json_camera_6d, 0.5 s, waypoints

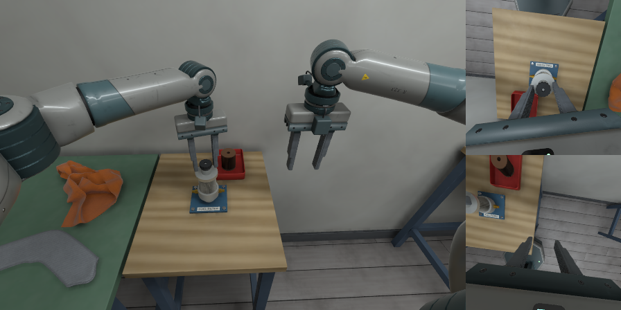R 186 23 592, 0 77 64, 100 -2 3, 58. L -82 28 673, 0 77 64, -96 19 -22, 48. Base. Head -22 39. Camera 616, 0 -77 -64
{"right": {"position": [0.186, 0.023, 0.592], "rotation": [-0.042, -0.637, 0.770, 0.999, -0.025, 0.034], "gripper": 0.058}, "left": {"position": [-0.082, 0.028, 0.673], "rotation": [0.289, 0.612, -0.736, -0.957, 0.185, -0.222], "gripper": 0.048}, "base": [0.000, 0.000, 0.000], "head": [-0.386, 0.689]}

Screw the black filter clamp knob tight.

{"right": {"position": [0.186, 0.023, 0.592], "rotation": [-0.043, -0.639, 0.768, 0.999, -0.023, 0.037], "gripper": 0.058}, "left": {"position": [-0.083, 0.028, 0.673], "rotation": [1.000, 0.000, -0.002, -0.002, 0.637, -0.771], "gripper": 0.048}, "base": [0.000, 0.000, 0.000], "head": [-0.386, 0.689]}
